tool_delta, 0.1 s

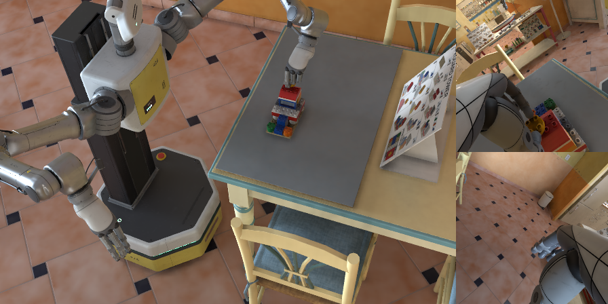R -407 1323 793, 0 100 0, 64 0 -77, 104, tips 9 -10 133, 25 112 135, 7 113 135, -11 113 131. L 122 1452 1474, -9 100 -1, 45 5 89, 12, tips 16 -31 123, 18 -71 124, 7 -48 69, -11 -45 62. Base. Camera 1608, -6 78 63, 100 7 0

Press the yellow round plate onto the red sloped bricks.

R500500500500500500500 L502494503501500494488t500495498i501505498m500500500r500500500 B500500500
